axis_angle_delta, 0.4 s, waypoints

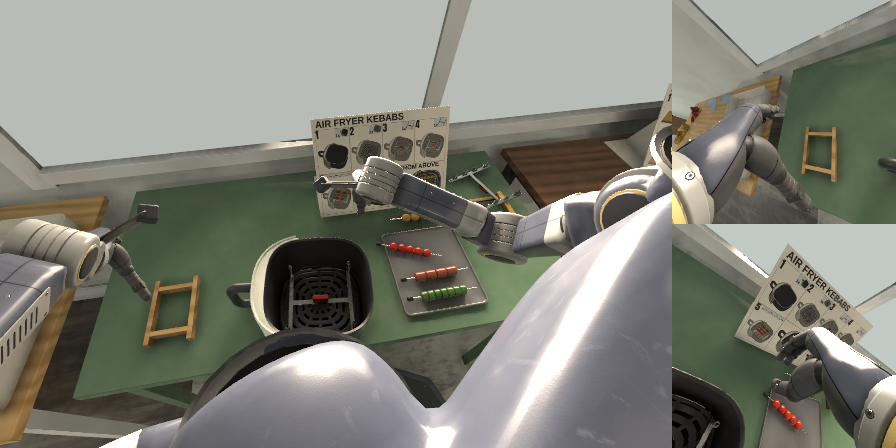R 483 -94 998, 3 -2 -100, 88 -47 4, 30, tips 15 25 125, 23 69 126, 6 69 125, -10 41 66, -22 39 60. L 502 402 1073, 0 0 -100, -97 -25 0, 96, tips 17 30 115, 23 -122 116, 4 -123 122, -14 -122 116, -34 -117 93. Base. Camera 79 195 1573, 53 -29 -80, -48 -88 0

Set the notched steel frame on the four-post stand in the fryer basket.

right position: -0.2 -14.1 -0.6; rotation: -0.08 0.03 -1.00 19.0; gripper: 3.0; thumb: 0.0 0.0 0.0; index: 0.0 0.0 0.0; middle: 0.0 0.0 0.0; little: 0.0 0.0 0.0
left position: 0.0 0.0 0.0; rotation: 0.96 0.18 0.23 0.1; thumb: 0.0 0.1 -0.1; index: 0.0 -0.2 -0.2; middle: 0.0 0.1 0.0; ring: 0.0 0.0 0.0; little: 0.0 0.0 0.0
base: 0.0 0.0 0.0
